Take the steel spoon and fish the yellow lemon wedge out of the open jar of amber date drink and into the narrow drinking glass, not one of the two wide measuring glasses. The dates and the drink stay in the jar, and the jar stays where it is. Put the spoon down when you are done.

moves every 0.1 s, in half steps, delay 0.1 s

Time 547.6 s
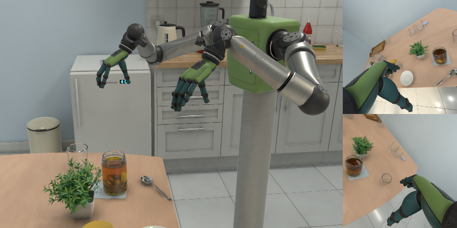C520 R442612642500600500414500449096t515488623i521606624m504606625r487607622l472604602e479602729 L513599539500600500586500551096t515512623i521394624m504394625r487393622l472396602e606595536

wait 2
Li501500500r500511501l500502501
Li502500500m501500500r500542494l502524507
Li502500500m502500500r502563467l506554496
Lr503551448l507561468
Ll505539455
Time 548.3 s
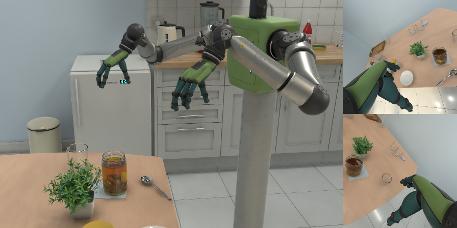C520 R442612642500600500414500449096t515488623i521606624m504606625r487607622l472604602e479602729 L513599539500600500586500551096t515512623i523395624m505394625r488450602l476438606e606595536

Ll501511465
Ll500500486
Li501502501r500499495l500499493
R499498505 L498508504t500494501i500509501m500506500
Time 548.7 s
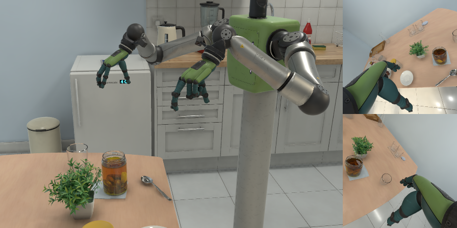C520 R442612642500600500414500449096t515488623i521606624m504606625r487607622l472604602e479602729 L513599539500600500586500551096t515512623i523394624m506394625r490461571l478462563e606595536

R497496511 L492518507t500489501i500514501m500512500
R494494525 L486538515t500489501i500512500m500512500
R492490537 L478556522500498500500t500488500i500510500m500512500
R487486552 L470576532500496500500t500487500i500511500m500512500
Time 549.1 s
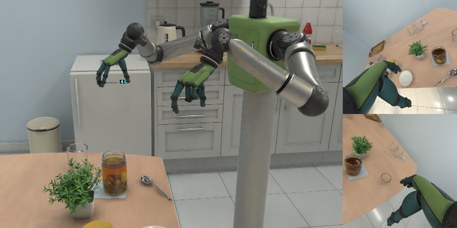C520 R441611646499600500414500449096t515488623i521606624m504606625r487607622l472604602e480602734 L511605541500600500586500551078t515501624i523409625m506406625r490460566l478461559e605599537

R484484563 L464592538t500488500i500511500m501512500
R484482570 L462600541500498500500t500487500i500511500m501512500
R484480575 L462602541500496500500t500489500i500512500m500512500
R481480574 L462606541t500490500i500511500m500512500
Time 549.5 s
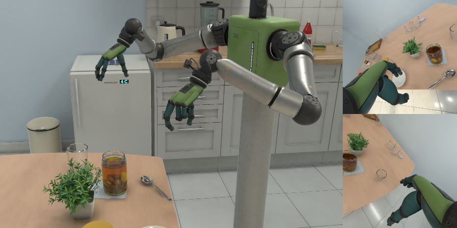C520 R438608660499600500414500449096t515488623i521606624m504606625r487607622l472604602e482600746 L503625550500600500585499553049t515486624i523423626m507421625r490460566l478461559e600609542

R482482571 L462606541500496500500t500491500i500506500m500505500
R486484562 L464604538500496500500t500498500i500503500m500505500
R489486556 L467608534500496500500t500497500e479542531
R490488541 L471610529i500503499e484538531
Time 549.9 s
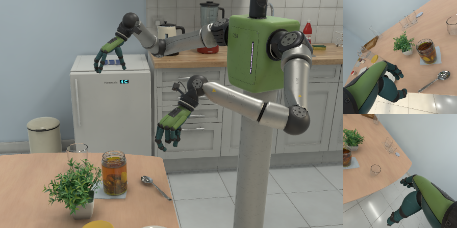C520 R434604673500600500414500449096t515488623i521606624m504606625r487607622l472604602e485597754 L496646557501600501583499555032t515477624i523431626m506429625r490460566l478461559e596617547

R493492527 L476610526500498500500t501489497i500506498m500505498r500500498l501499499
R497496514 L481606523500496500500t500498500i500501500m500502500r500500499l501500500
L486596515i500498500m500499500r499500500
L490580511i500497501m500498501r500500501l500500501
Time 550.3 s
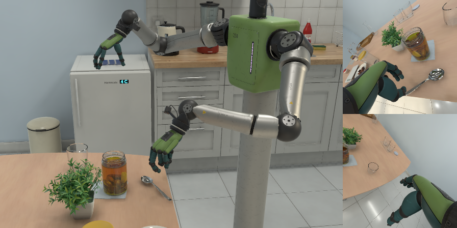C520 R433602679500600500414500449096t515488623i521606624m504606625r487607622l472604602e487596759 L490669563501600501582498557021t516471623i523436624m506434624r490460565l479461559e593626555

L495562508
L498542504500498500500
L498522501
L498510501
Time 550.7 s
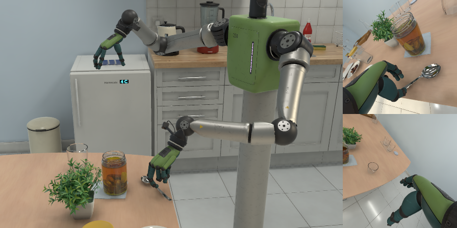C520 R433602680500600500414500449096t515488623i521606624m504606625r487607622l472604602e487596759 L489683565501600501582498558027t515474624i523433625m506432625r490460566l479461560e592631560

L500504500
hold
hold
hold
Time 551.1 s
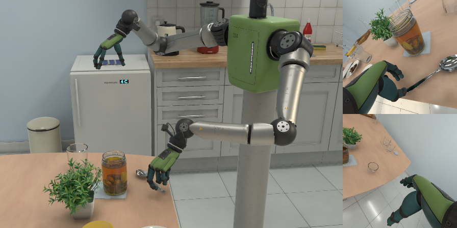C520 R433602679500600500414500449096t515488623i521606624m504606625r487607622l472604602e487596759 L489685565501600501581498558027t515474624i523433625m506432625r490460566l479461560e592632560

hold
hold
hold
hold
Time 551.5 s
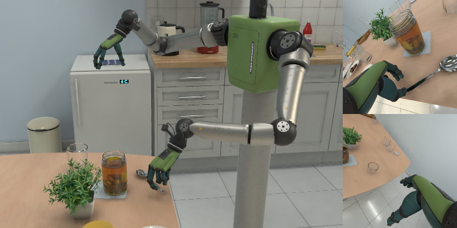C520 R433602679500600500414500449096t515488623i521606624m504606625r487607622l472604602e487596759 L489685565501600501581498558027t515474624i523433625m506432625r490460566l479461560e592632560

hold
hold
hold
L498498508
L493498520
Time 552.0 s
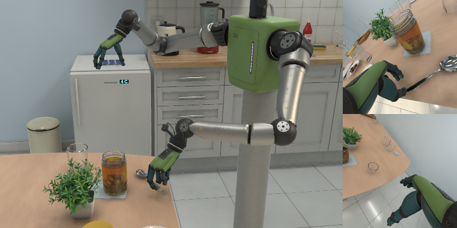C520 R433602679500600500414500449096t515488623i521606624m504606625r487607622l472604602e487596759 L488685566501600501581498558027t515474624i523433625m506432625r490460566l479461560e592632560

L489500537e483504510
L485500549
L485502549500498500500
L486506543
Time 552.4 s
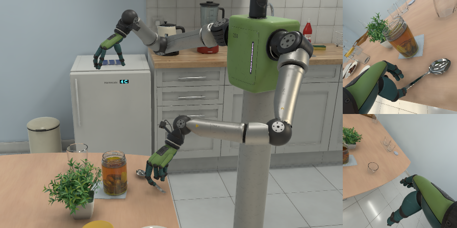C520 R433602679500600500414500449096t515488623i521606624m504606625r487607622l472604602e487596759 L486685575501600501581499559027t515474624i523433625m506432625r490460566l479461560e588634564

L491512528
L495514515
hold
hold
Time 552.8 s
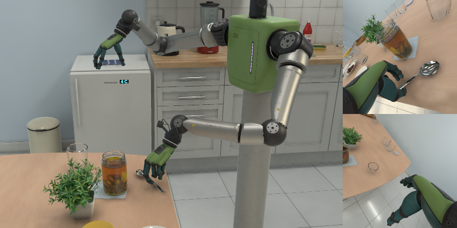C520 R433602679500600500414500449096t515488623i521606624m504606625r487607622l472604602e487596759 L484687579501600501581498559027t515474624i523433625m506432625r490460566l479461560e586635567

L500500500
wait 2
L500502500
L500504500
L500508500
L500510500
